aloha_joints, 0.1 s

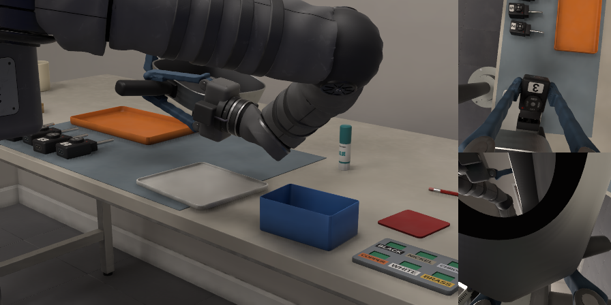R joints 78 34 -114 94 -136 -70 -28, 413 57 221, -33 92 22, -4 22 -97, 17. L joints 101 30 -100 89 -138 133 100, 556 225 221, -6 36 -93, 100 4 -4, 49. Camera -271 -943 449, 63 73 -28, 76 -65 -1
[1.763, 0.531, -1.743, 1.559, -2.412, 2.327, 1.738, 0.39, 1.365, 0.589, -1.991, 1.641, -2.371, -1.224, -0.489, 0.14]

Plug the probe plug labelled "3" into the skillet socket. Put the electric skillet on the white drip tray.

[1.757, 0.507, -1.738, 1.560, -2.411, 2.325, 1.748, 0.31, 1.375, 0.515, -1.984, 1.550, -2.384, -1.364, -0.398, 0.00]
